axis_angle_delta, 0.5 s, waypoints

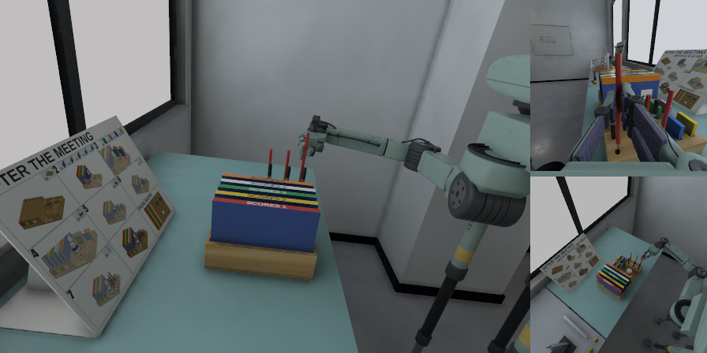R 601 -259 964, 25 97 0, 97 -25 0, 7. Base. Camera 707 630 1269, 1 -91 -41, -99 -5 10

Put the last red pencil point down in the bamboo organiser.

position: -0.1 -0.1 -1.0; gripper: 0.0
base: 0.0 0.0 0.0
